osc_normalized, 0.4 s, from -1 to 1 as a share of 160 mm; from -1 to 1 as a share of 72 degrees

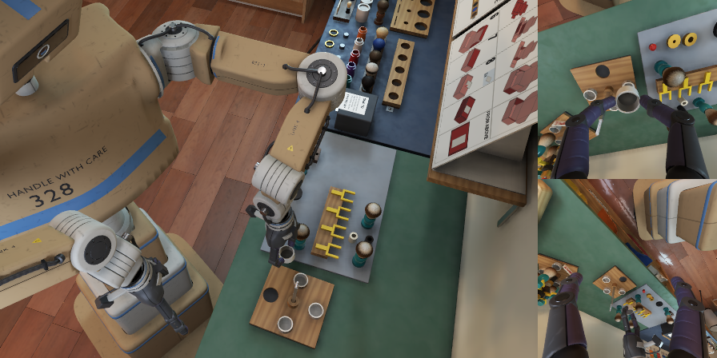R 325 1 272, 6 21 -98, -97 25 0, 126, tips 0 -74 146, 0 74 147. L 376 276 159, 13 7 -99, -31 95 3, 32, tips 0 25 146, 0 -23 146. Base. Camera 661 -63 1151, -39 38 -84, 66 75 2

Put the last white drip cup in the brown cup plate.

[-0.001, -0.003, 0.000, 0.000, 0.000, 0.000, -1.00, 0.000, 0.000, 0.000, 0.000, 0.000, 0.000, 0.109, -0.341, -0.369, -0.009, -0.022, 0.118, 0.73, 0.000, 0.000, 0.000, 0.000, 0.000, 0.000, 0.000, 0.000, 0.000]
